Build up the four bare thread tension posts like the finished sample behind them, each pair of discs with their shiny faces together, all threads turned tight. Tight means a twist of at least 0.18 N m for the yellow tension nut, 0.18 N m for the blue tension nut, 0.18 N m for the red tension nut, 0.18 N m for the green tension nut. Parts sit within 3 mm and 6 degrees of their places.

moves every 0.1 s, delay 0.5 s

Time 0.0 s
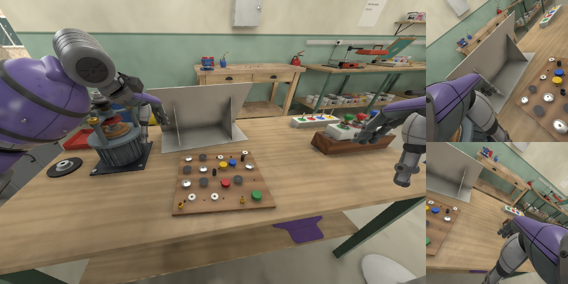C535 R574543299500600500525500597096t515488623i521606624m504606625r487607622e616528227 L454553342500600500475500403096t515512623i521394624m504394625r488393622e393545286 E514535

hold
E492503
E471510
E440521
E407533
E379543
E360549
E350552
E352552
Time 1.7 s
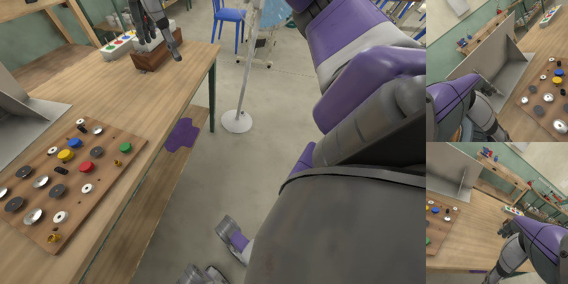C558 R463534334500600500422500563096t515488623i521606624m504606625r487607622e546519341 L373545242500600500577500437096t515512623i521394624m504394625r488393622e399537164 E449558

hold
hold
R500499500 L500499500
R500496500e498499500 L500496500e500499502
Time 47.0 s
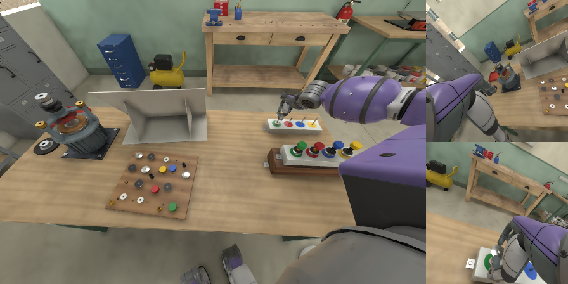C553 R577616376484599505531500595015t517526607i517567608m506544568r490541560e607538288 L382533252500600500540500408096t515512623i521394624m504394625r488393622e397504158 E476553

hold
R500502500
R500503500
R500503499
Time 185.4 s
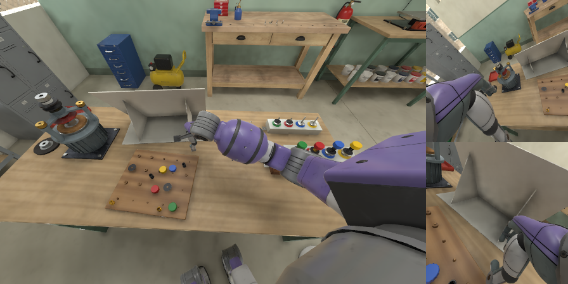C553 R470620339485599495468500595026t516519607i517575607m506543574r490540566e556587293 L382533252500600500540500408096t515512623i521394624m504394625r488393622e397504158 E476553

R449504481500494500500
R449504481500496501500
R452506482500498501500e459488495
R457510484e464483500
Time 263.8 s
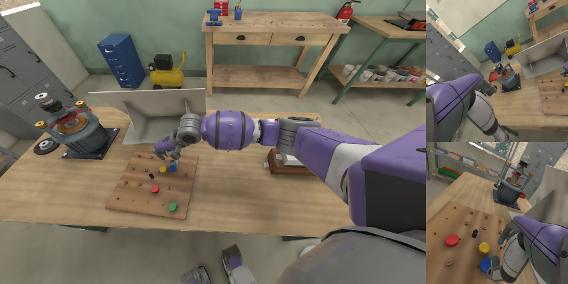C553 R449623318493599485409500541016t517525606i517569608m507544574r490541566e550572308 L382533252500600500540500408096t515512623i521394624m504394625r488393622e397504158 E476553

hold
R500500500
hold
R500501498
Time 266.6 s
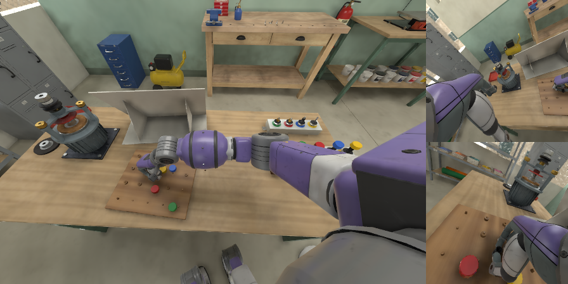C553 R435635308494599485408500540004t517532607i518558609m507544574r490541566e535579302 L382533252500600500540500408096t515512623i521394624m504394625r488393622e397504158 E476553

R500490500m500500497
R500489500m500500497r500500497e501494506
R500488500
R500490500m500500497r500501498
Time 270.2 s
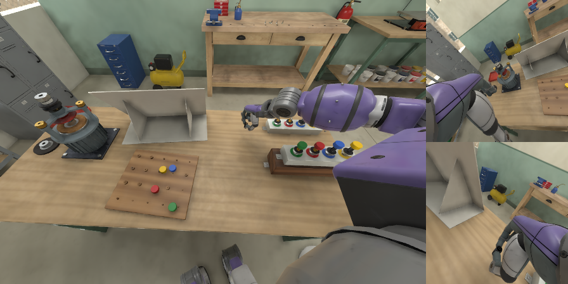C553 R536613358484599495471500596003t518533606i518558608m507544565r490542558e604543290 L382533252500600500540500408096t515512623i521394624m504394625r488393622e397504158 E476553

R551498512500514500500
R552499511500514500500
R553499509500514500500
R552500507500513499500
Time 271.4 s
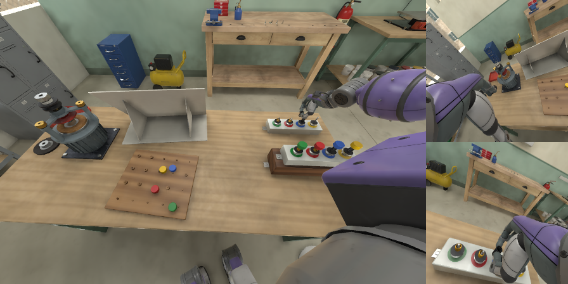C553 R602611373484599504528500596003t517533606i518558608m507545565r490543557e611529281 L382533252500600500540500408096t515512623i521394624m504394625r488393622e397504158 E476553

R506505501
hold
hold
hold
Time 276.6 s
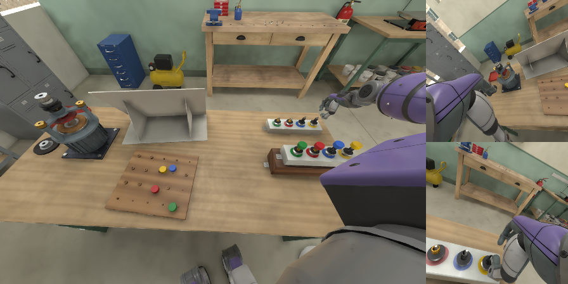C553 R624611374485599505531500595013t517527606i517567608m506543574r490540566e610533283 L382533252500600500540500408096t515512623i521394624m504394625r488393622e397504158 E476553

Rt501498504i499504505
Rt501488514i498515515
Rt501475518i497529516
Rt498468512i499532508
Rt498473503
Rt497485498i501509498
hold
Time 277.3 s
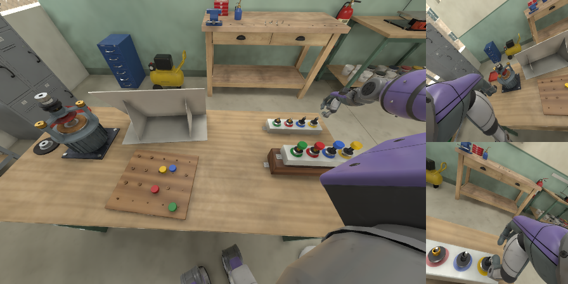C553 R624610374485599505531500595014t517527607i517568610m506543574r490540566e611532282 L382533252500600500540500408096t515512623i521394624m504394625r488393622e397504158 E476553

Ri500501500
hold
hold
hold
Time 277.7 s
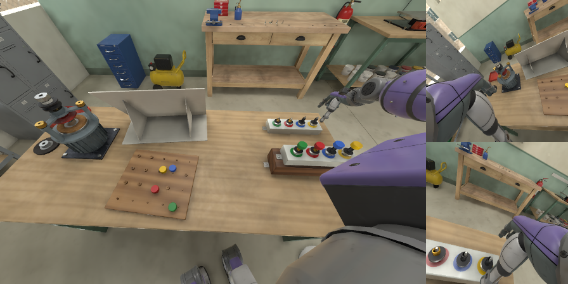C553 R624610374485599505531500595065t517494625i515603624m506543574r490540566e611532282 L382533252500600500540500408096t515512623i521394624m504394625r488393622e397504158 E476553

R494499499t500510502i500495502
R485499499t500516502i500489502
R472499498500499500500t500515501i500489501
R461499497t500510500i500488500
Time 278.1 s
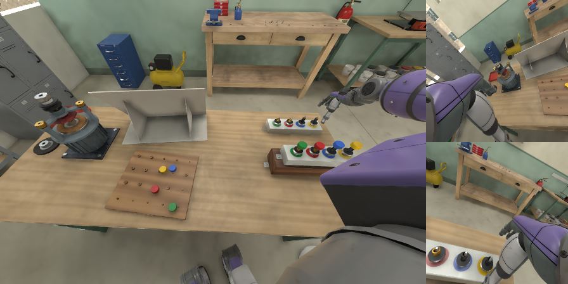C553 R624610374485599505531500595072t515488623i515606623m506543574r490540566e611532282 L382533252500600500540500408096t515512623i521394624m504394625r488393622e397504158 E476553

R452499496500498500500t500508499i500490499
R448499496500496500500t500511500i500488500
R446500495500494499500t500512500i500487500
R446500494500493499500t500503500i500496500
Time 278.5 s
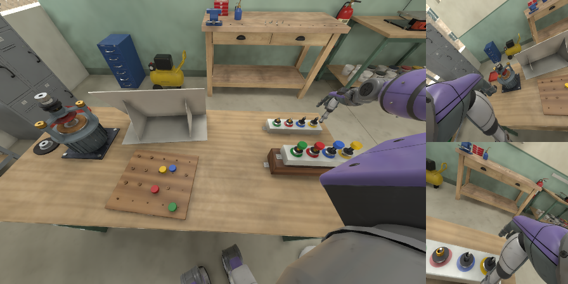C553 R621610374485599505531500595060t515497625i515600625m506543574r490540566e611530282 L382533252500600500540500408096t515512623i521394624m504394625r488393622e397504158 E476553

R447500492501493499500t500505499i500494499m500500497r500500497
R448500490500493499500t500501500i500497500m500500501r499500500
R448501487500492499500t500503500m500500501r500500501
R450501484500492498500t500502500i500497500m500500501r500500501
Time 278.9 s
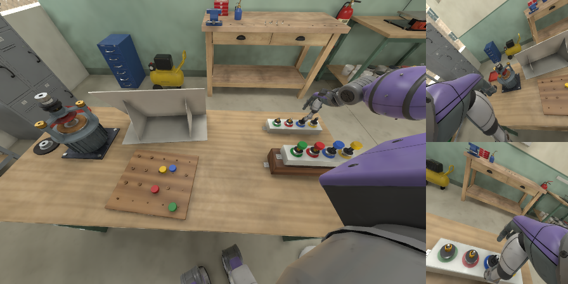C553 R602609373485599504528500596039t515510624i515585625m506543574r490540566e612527281 L382533252500600500540500408096t515512623i521394624m504394625r488393622e397504158 E476553

R449502480500492498500t500501500i500499500r500500501
R449502478500492499500e495510507
R451503476500492499500m500500501
R453502474500492499500
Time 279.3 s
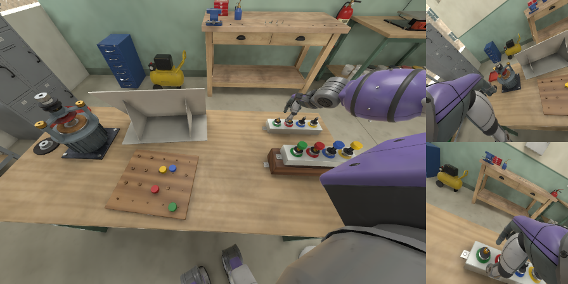C553 R579609369487599503517499598027t515518624i515576625m506543573r490540564e611530282 L382533252500600500540500408096t515512623i521394624m504394625r488393622e397504158 E476553

R456504470500492499500
R457504469500492498500
R458505466500492498500
R460504465500493499500
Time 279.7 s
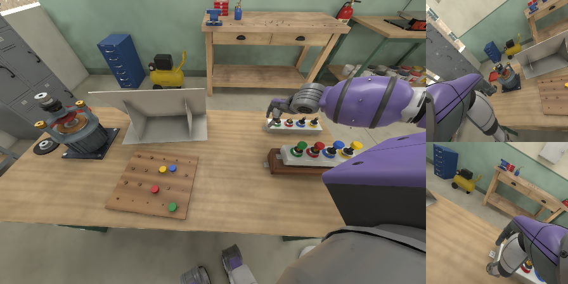C553 R557610362489599502506498600025t515519624i515574625m506543574r490540566e609534285 L382533252500600500540500408096t515512623i521394624m504394625r488393622e397504158 E476553

R461504464499493499500
R461505464499492498500
R461505463500492498500e480527510
R460505462500492498500e476528510
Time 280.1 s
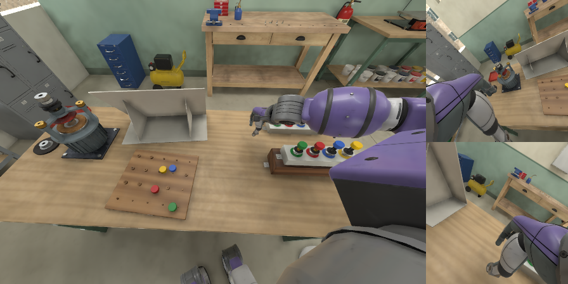C553 R537611350491600502494498600025t515519624i515575625m506543575r490540566e606541288 L382532252500600500540500408096t515512623i521394624m504394625r488393622e397504158 E476553

R460504463500492499500e472531509
R461505464500492499500e469533507
R462505463500493498500e465533506
R461504463500493498500e461532504
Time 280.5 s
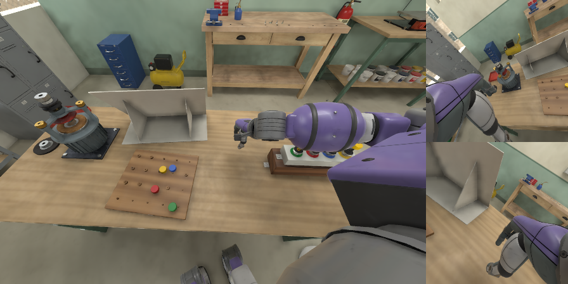C553 R520613334493600501483498599025t515519624i515575625m506543575r490540566e600551291 L382532252500600500540500408096t515512623i521394624m504394625r488393622e397504158 E476553

R460505462500492498500e458532502
R462505463500492498500e456529500
R461504463500493499500e453527498
R461504464500495499500e452525494
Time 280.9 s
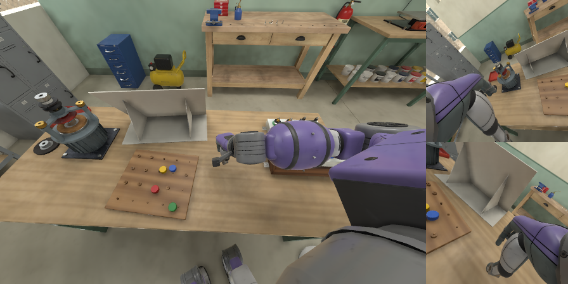C553 R503615319496600500471498596025t515519624i515575625m506543575r490540566e589565295 L382533252500600500540500408096t515512623i521394624m504394625r488393622e397504158 E476553

R461505464499496499500e450523490
R461506463499497499500e450520487
R466510467e458516485
R471513472e467513484
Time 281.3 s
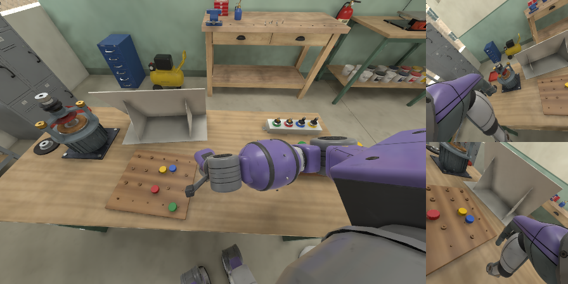C553 R486617303499600500461499592025t515519624i515575625m506543575r490540566e571578296 L382533252500600500540500408096t515512623i521394624m504394625r488393622e397504158 E476553

R483514482
R492512492
R497508498
hold
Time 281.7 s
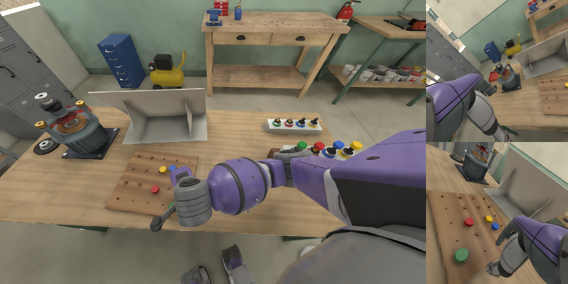C553 R470619287500600500455500589025t515519624i515575625m506543575r490540566e549588293 L382533252500600500540500408096t515512623i521394624m504394625r488393622e397504158 E476553

hold
hold
R501503499
R501507499
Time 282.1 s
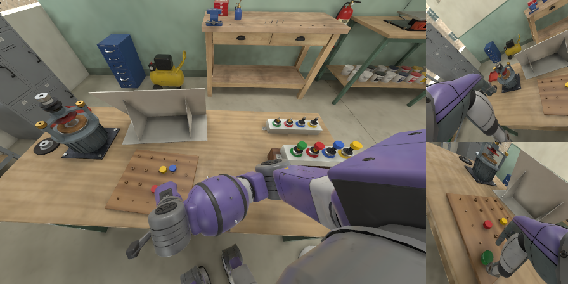C553 R461625279500600500455500589025t515519624i515575625m506543575r490540566e540592287 L382533252500600500540500408096t515512623i521394624m504394625r488393622e397504158 E476553

R500513500
R500516500
R500514500
R500509500
R501505500
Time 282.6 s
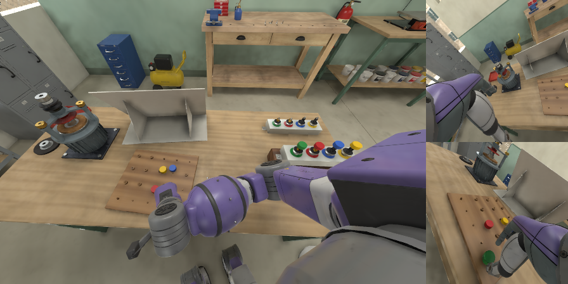C553 R461626279500600500455500589025t515519624i515575625m506543575r490540566e540593287 L382533252500600500540500408096t515512623i521394624m504394625r488393622e397504158 E476553

hold
R500500500
hold
hold
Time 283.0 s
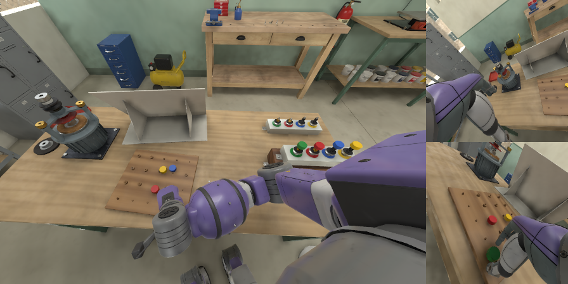C553 R461632279500600500455500589025t515519624i515575625m506543575r490540566e542593286 L382533252500600500540500408096t515512623i521394624m504394625r488393622e397504158 E476553

hold
Rt500505500i500496500
hold
Rt500505500i500496500
Rt500504500i500496500
Rt500504500i500496500
Rt500504500i500496500
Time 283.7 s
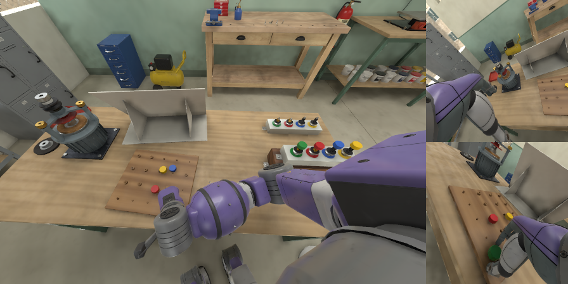C553 R461633279500600500455500589025t515519624i515575625m506543575r490540566e542594285 L382533252500600500540500408096t515512623i521394624m504394625r488393622e397504158 E476553

Rt500505500i500496500
Rt500504499i500496499m500500499r500500499
Rt501509497i501491497m500500497r500500497
Rt501514496i502486496
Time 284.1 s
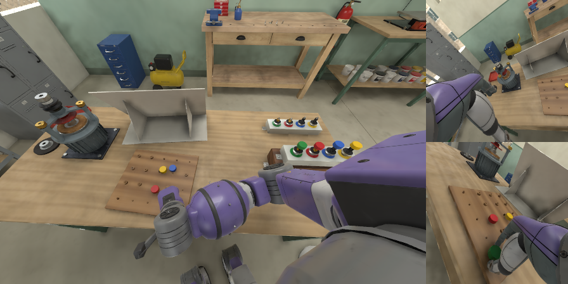C553 R461633279500600500455500589018t515524624i515570625m506543575r490540566e542594285 L382533252500600500540500408096t515512623i521394624m504394625r488393622e397504158 E476553

R500499500m500500497r500500497
R500496500m500500497r500500497
R500493500m500500497
R500492500m500500497r500500497e497497505
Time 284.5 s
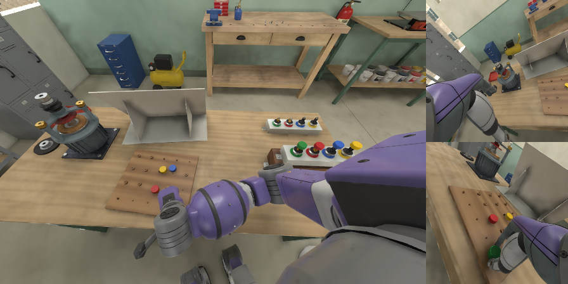C553 R461633279500600500455500589014t515527625i515568626m506543574r490540566e542594285 L382533252500600500540500408096t515512623i521394624m504394625r488393622e397504158 E476553

R500490500
R500488500m500500497r500501497
R500488500
R500491500m500500497r500501498
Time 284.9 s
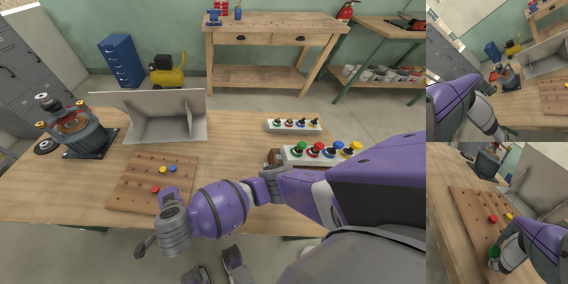C553 R461632279500600500455500589013t515528624i516567625m506543570r490540562e542594285 L382533252500600500540500408096t515512623i521394624m504394625r488393622e397504158 E476553

R500494500
Rm500501498r500501498
hold
hold
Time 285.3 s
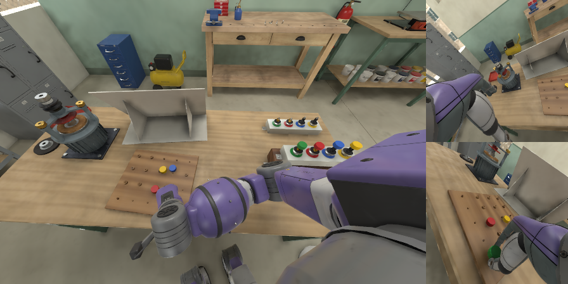C553 R461628279500600500455500589013t515528624i516567625m506543567r490541559e541593287 L382533252500600500540500408096t515512623i521394624m504394625r488393622e397504158 E476553

R501494502
R504488506
R510481516
R518477525500501500500
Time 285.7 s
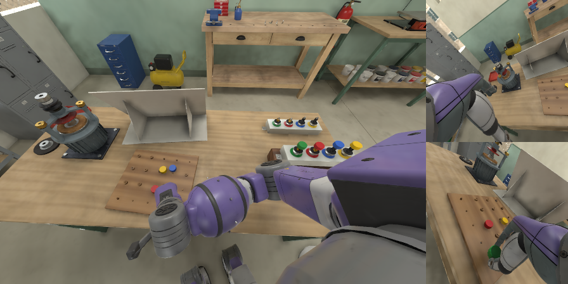C553 R461625279500600500455500589013t515528624i516567625m506544564r490542557e540592287 L382533252500600500540500408096t515512623i521394624m504394625r488393622e397504158 E476553

R523475533500502500500e524484521
R526476537500504500500e526482521
R527475540501507500500e527482518
R527475540500508500500e526482514
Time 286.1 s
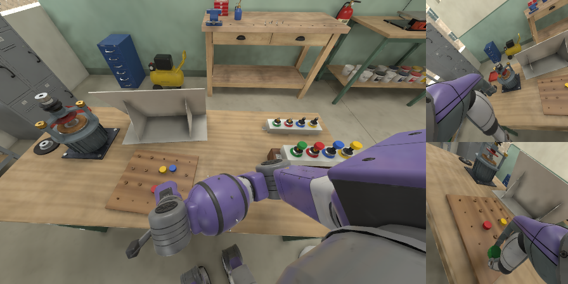C553 R462622280500600500455500589013t515528624i516567625m506544563r490542556e540592288 L382533252500600500540500408096t515512623i521394624m504394625r488393622e397504158 E476553

R527476539500509500500e525481512
R529477540500510499500e526481511
R529479539500509499500e526481509
R530481539500509500500e528480507
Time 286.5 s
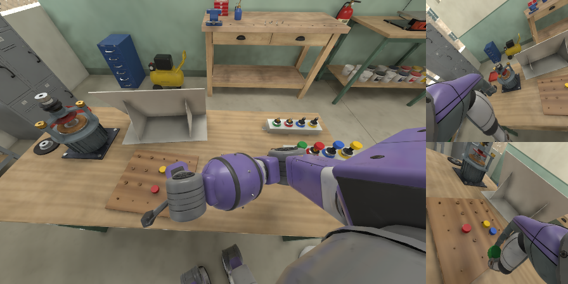C553 R471612293500600500458500591013t515528624i516567625m506544563r490542556e550586296 L382533252500600500540500408096t515512623i521394624m504394625r488393622e397504158 E476553

R532484538501509500500
R534486538501509500500
R536490538500509500500
R537494537500509500500
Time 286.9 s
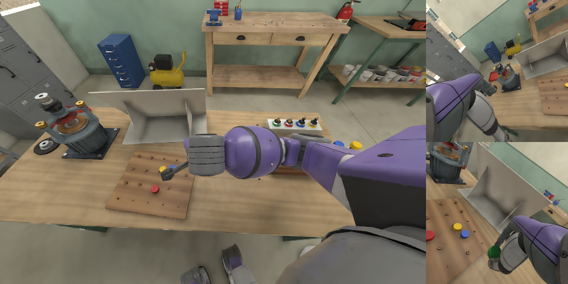C553 R483602310500600500470500595013t515528624i516567625m506544563r490542556e561578301 L382533252500600500540500408096t515512623i521394624m504394625r488393622e397504158 E476553

R540497537501510499500
R541500535501510500500e530479491
R541504533500509500500e529479490
R543508532500509500500e526481488
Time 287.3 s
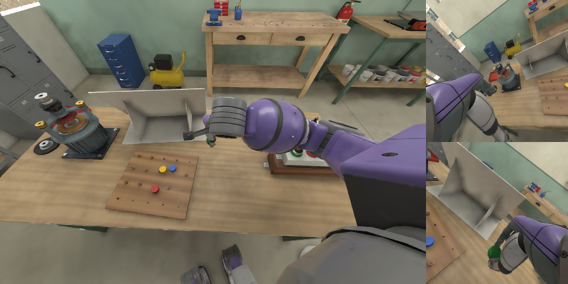C553 R497595326500600500483500599013t515528624i516567625m506544563r490542556e574569302 L382533252500600500540500408096t515512623i521394624m504394625r488393622e397504158 E476553

R543512529500509500500e523484487
R543514527501509500500e520485487
R544516527501510500500e517486489
R543517525500509500500
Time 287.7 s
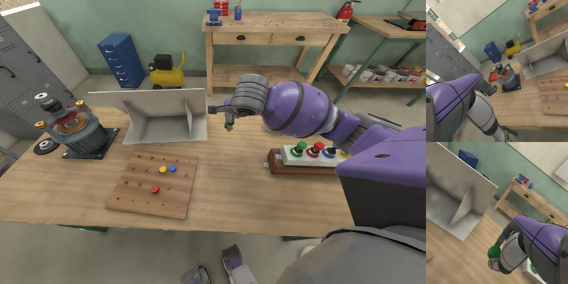C553 R514593342500600500497500600013t515528624i516567625m506544563r490542556e587561299 L382533252500600500540500408096t515512623i521394624m504394625r488393622e397504158 E476553

R544517524500509500500
R545514524501509500500
R546513524501508500500
R547512522500506499500
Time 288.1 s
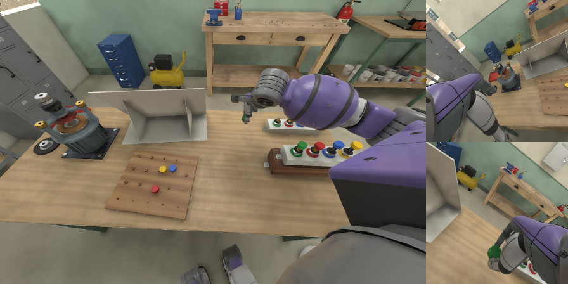C553 R533598354500600500511500599013t515528624i516567625m506544563r490542556e597553294 L382533252500600500540500408096t515512623i521394624m504394625r488393622e397504158 E476553

R547509520500504499500
R544506518501503500500
R535507513
R525509509
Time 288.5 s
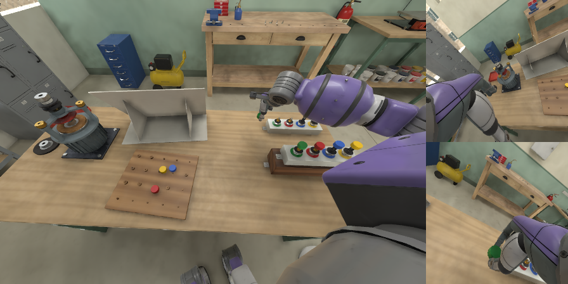C553 R552604365499600500524500597013t515528624i516567625m506544563r490542556e602549290 L382532252500600500540500408096t515512623i521394624m504394625r488393622e397504158 E476553

R514512505
R506513502
R501508500
hold
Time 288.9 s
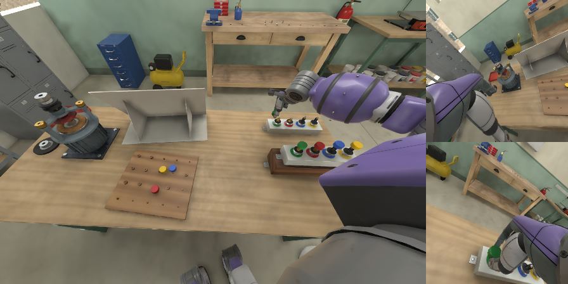C553 R572609374500600500531500595013t515528624i516567625m506544563r490542556e605545288 L382532252500600500540500408096t515512623i521394624m504394625r488393622e397504158 E476553

R500500500
hold
hold
R499500500499500500500
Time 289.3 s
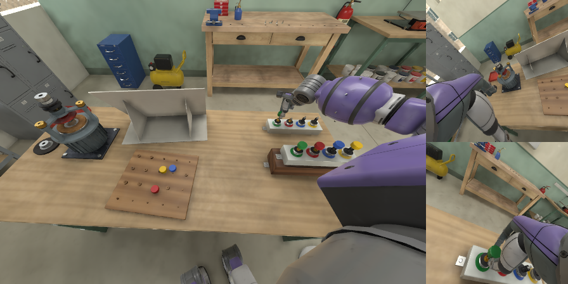C553 R579613376499600501531500595013t515528624i516567625m506544563r490542556e605546287 L382533252500600500540500408096t515512623i521394624m504394625r488393622e397504158 E476553

Re498510497
Re497516496
Re497518494
Re496520494
Re495522493
Re494520494
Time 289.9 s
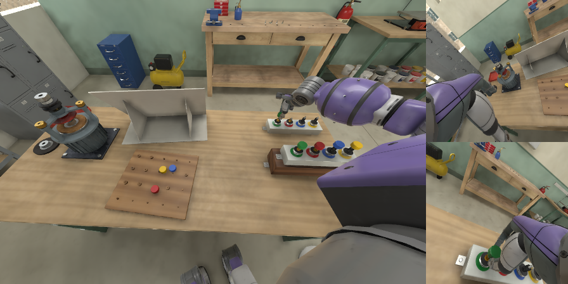C553 R579614376500600500531500595013t515528624i516567625m506544563r490542556e605546287 L382533252500600500540500408096t515512623i521394624m504394625r488393622e397504158 E476553

R501500500
hold
hold
hold
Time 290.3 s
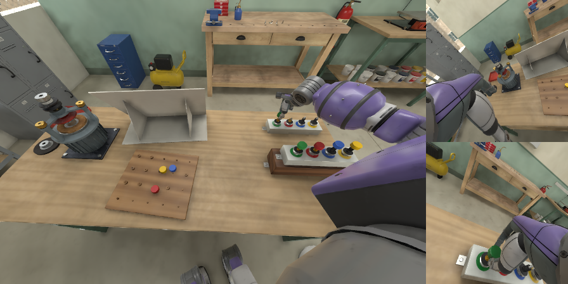C553 R579614376500600500531500595013t515528624i516567625m506544563r490542556e604554285 L382533252500600500540500408096t515512623i521394624m504394625r488393622e397504158 E476553

hold
R500501500
R499502500
R499503500
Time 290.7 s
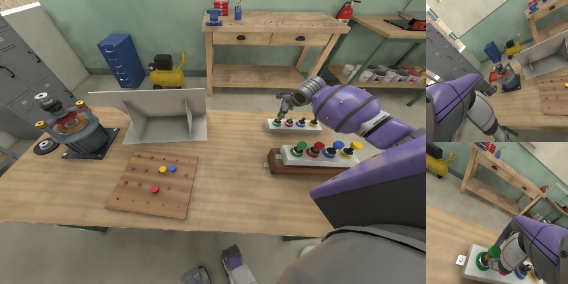C553 R579614376500600500531500595013t515528624i516567625m506544563r490542556e602559283 L382533252500600500540500408096t515512623i521394624m504394625r488393622e397504158 E476553

R500503500
R500503500
R500503500
R500503500
R500503500
hold
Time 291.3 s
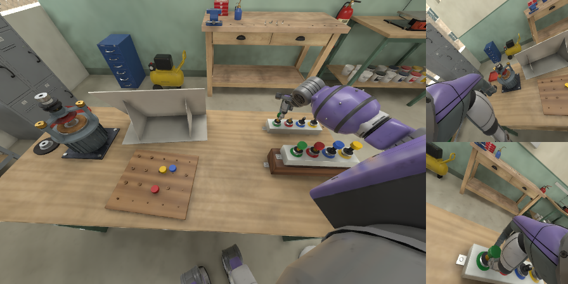C553 R579615376500600500531500595013t515528624i516567625m506544563r490542556e602559284 L382533252500600500540500408096t515512623i521394624m504394625r488393622e397504158 E476553

hold
hold
Rt501509498i501492498r500501500
Rt500502500i500498500r500501500
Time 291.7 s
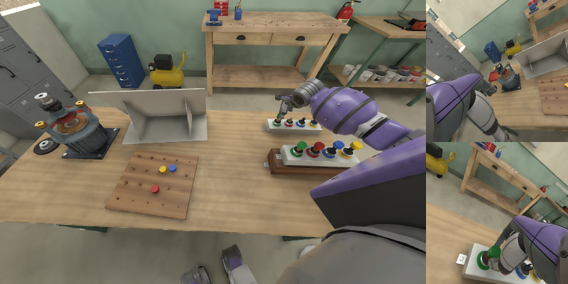C553 R579616376500600500531500595013t515528624i516567625m506544563r490542556e602560283 L382533252500600500540500408096t515512623i521394624m504394625r488393622e397504158 E476553

Rt500499500i500501500r500499500
Rt500499500i500501500r500499500
Rt500498500i500502500
Rt500498500i500502500
Rt500494500i500504500m500499503r500499502
Rm500500506r500499505
Rm500500506r500499508
Rm500500506r500499506
R499501499m500500505r500499505
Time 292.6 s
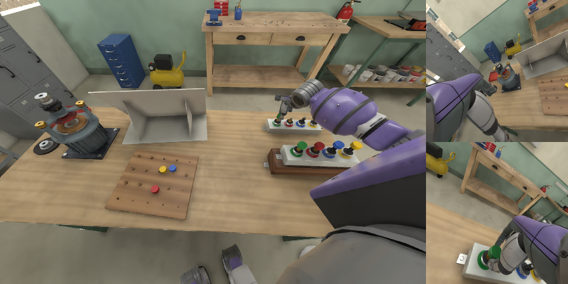C553 R579617376500600500531500595017t515525624i515570625m506544563r490542556e601560283 L382533252500600500540500408096t515512623i521394624m504394625r488393622e397504158 E476553

R498503494
R498504489m500500502
R504503488
R508502486
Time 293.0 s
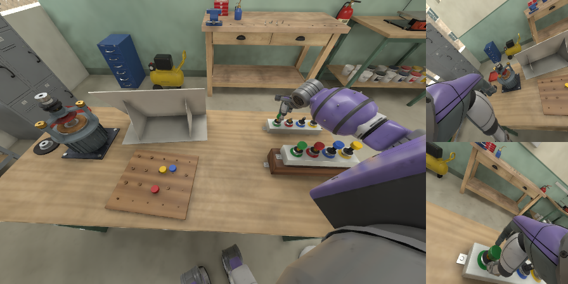C553 R579617376500600500531500595024t515520624i515573625m506544569r490541562e601560283 L382533252500600500540500408096t515512623i521394624m504394625r488393622e397504158 E476553

R507502484
R502502483i500491500
R495501485i500490500
R489500487i501489499
